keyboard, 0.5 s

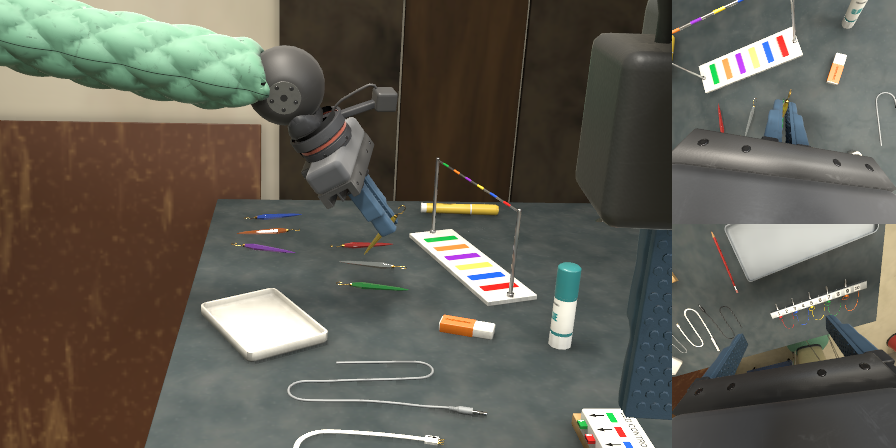R 101 138 174, 0 100 0, -7 0 -100, 110. L 69 359 965, 58 81 11, -17 26 -95, 7. Camera 457, 1 35 94, 100 -2 0

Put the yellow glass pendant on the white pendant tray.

L> a57 f4 s46 i6 e11 j16 x2
